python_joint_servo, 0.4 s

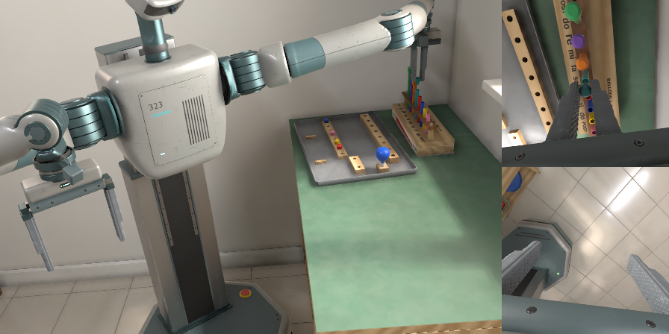R joints 101 69 -77 132 -71 105 -114, 413 -343 288, 0 0 -100, 0 -100 0, 128. L joints 106 58 80 66 81 90 23, 97 917 212, 0 0 -100, 54 84 0, 18. Torso joints 672. Base. Camera 1252 -414 833, -78 42 -48, 52 84 -12
right.servo_j([1.768, 1.197, -1.338, 2.298, -1.233, 1.828, -1.988])
right.gripper.move(0.128)
left.servo_j([1.852, 1.016, 1.400, 1.145, 1.410, 1.568, 0.402])
left.gripper.move(0.018)
torso.move(0.672)
base.move(0.000, 0.000, 0.000)

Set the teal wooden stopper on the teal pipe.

left.servo_j([1.834, 1.017, 1.433, 1.150, 1.410, 1.548, 0.400])
left.gripper.move(0.000)
